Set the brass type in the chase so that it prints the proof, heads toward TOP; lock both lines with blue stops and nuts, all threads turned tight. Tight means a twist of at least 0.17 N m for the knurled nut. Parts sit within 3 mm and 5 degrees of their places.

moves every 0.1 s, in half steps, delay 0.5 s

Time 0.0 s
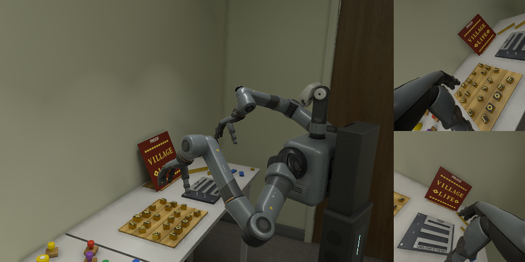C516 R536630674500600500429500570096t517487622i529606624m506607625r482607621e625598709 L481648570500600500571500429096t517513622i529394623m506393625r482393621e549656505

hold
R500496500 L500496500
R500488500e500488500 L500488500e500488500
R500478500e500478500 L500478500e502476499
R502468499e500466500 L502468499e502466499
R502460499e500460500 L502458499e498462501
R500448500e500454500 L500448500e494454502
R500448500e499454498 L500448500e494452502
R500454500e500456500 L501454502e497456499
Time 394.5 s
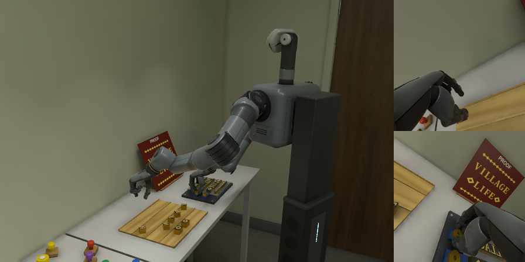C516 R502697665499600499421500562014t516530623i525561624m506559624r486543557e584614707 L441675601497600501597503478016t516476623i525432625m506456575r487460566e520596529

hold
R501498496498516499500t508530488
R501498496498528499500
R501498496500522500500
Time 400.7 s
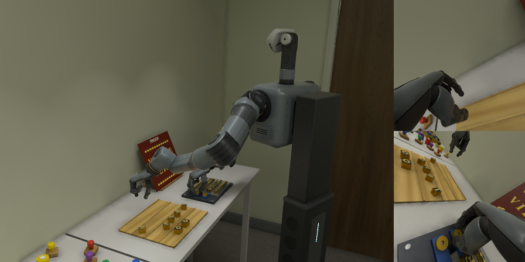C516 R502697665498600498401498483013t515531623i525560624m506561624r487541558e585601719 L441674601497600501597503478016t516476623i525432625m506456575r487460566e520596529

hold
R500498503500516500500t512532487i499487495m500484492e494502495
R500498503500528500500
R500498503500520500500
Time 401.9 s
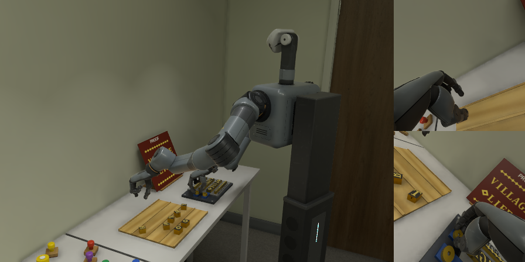C516 R502697664498600498404499526013t512531623i525559624m506562624r486543557e586609715 L441674601497600502597503478016t516476623i525432625m506456575r487460566e520596529

Rt501498500i500503500m500503500
Rt502495500i501507500m500505500r500499504
Rt504496500i501508500r500499505
Rt504498500i501506500m500502500r500499505
Ri500502500r500499505
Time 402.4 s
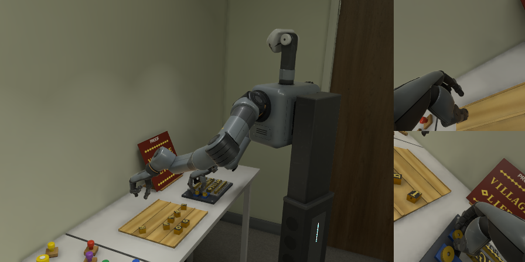C516 R502696664498600498404498527018t511528623i525561624m506564625r486543557e586609714 L441675601497600502597503478016t516476623i525432625m506456575r487460566e520596529

Rt501501501r500499505
Rt501501501r500499504
hold
hold
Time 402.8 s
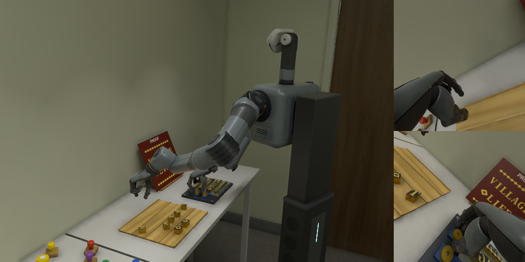C516 R502696665498600498404499527028t514524623i525568624m506568625r487542561e586609715 L441674601497600501597503478016t516476623i525432625m506456575r487460566e520596529

hold
hold
hold
hold
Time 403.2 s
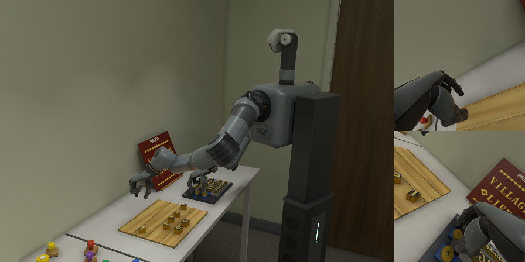C516 R502697665498600498404499527027t516525624i526569624m506569625r487541566e586609715 L441674601497600501597503478016t516476623i525432625m506456575r487460566e520596529

R500482500
R502462501
R508440512500502500500
R522428524500504500500e515454541
R544444547501504498500e536452554
R564468567501504498500t500497500i500502501m500503500e559464557
R573486577500504500500t500491500i501508501m500509500e577472557
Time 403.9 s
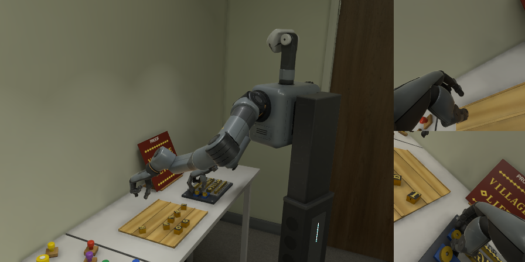C516 R502694665498600498404499527027t517525624i526569624m506569625r487540566e586608715 L441674601497600501597503478016t516476623i525432625m506456575r487460566e520596529

R577492580500504500500t500489500i501510500m500511500e581472550
R577496580501504498500e583468544
R575496579501504498500e585470535
R573496577501506498500i500502500e588468529
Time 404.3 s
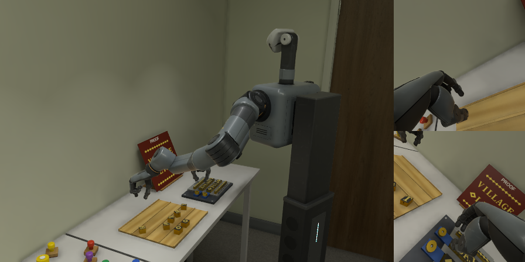C516 R508682672498600499404499529027t517525624i526569624m506569625r487540566e590600724 L441675601497600502597503478016t516476623i525432625m506456575r487460566e520596529

R575494579e589464522
R576496577500504500500e591462516
R575496579500504500500
R575494579501504498500
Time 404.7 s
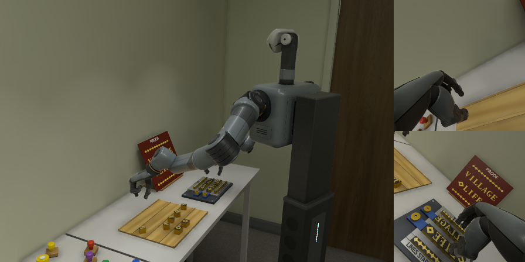C516 R525680689498600499405498532048t517515624i526579625m506579625r487540566e608593735 L441674601497600502597503478016t516476623i525432625m506456575r487460566e520596529

R575494579501504498500
R575496579500506500500e583458489
R575496579
R575494579501504498500
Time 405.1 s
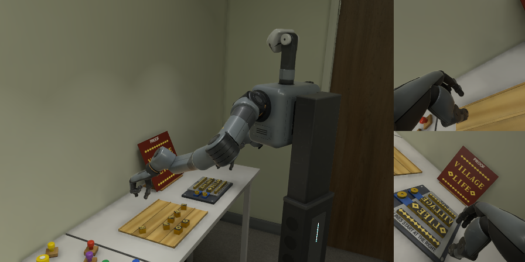C516 R541678706497600499406498535049t517514624i527580625m506580625r487540566e628586740 L441674601497600502597503478016t516476623i525432625m506456575r487460566e520596529

R575494579500504497500
R575494579498506499500
R573494577
R572496573500504500500
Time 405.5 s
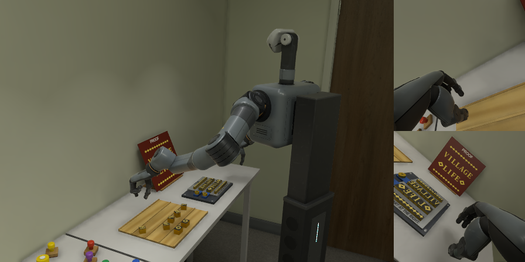C516 R557677723497600500408497539050t517514624i527580625m506580625r487540566e647578739 L441674601497600501597503478016t516476623i525432625m506456575r487460566e520596529

R566496568501504498500
R548498551501504498500
R530498533
R513498516
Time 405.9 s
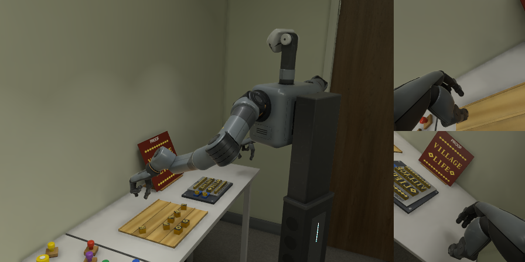C516 R573676740498600500409498542050t517514624i527580625m506580625r487540566e662571733 L441674601497600502597503478016t516476623i525432625m506456575r487460566e520596529

hold
hold
hold
hold
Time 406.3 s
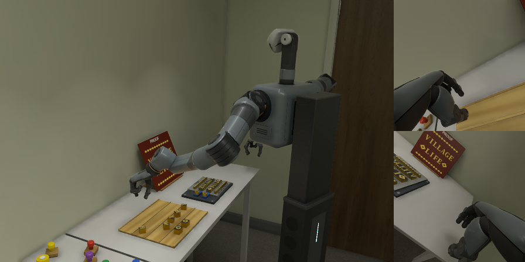C516 R585675753498600501410498544050t517514624i527580625m506580625r487540566e671567728 L441674601497600502597503478016t516476623i525432625m506456575r487460566e520596529

hold
hold
hold
hold
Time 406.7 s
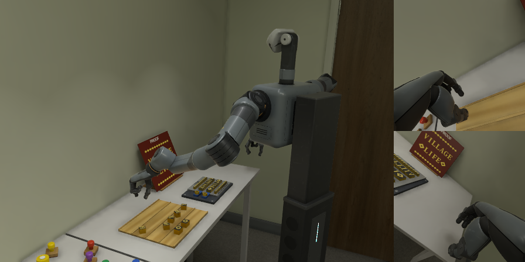C516 R586675754499600501410498544050t517514624i527580625m506580625r487540566e672567727 L441674601497600501597503478016t516476623i525432625m506456575r487460566e520596529

hold
hold
hold
hold
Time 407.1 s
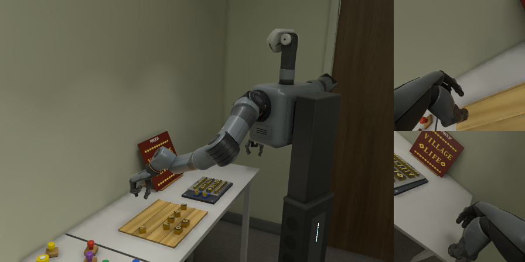C516 R586675754499600501410498544050t517514624i527580625m506580625r487540566e672567727 L441674601497600501597503478016t516476623i525432625m506456575r487460566e520596529

done
